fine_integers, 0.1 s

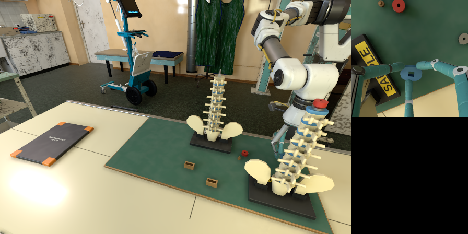R 677 -280 804, 0 0 -100, -56 83 0, 29, tips 0 -17 199, 18 11 199, -21 11 200. Base. Camera 1246 -485 1253, -80 -30 -52, -34 94 -1
67727,-27951,80411,-9222,30019,-40,2866,0,-1719,19897,1751,1130,19916,-2143,1116,20024,0,0,0

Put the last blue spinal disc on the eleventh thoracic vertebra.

66646,-31845,87516,-15038,27670,25,1385,0,-675,19590,487,599,19525,-403,0,19472,0,10,2
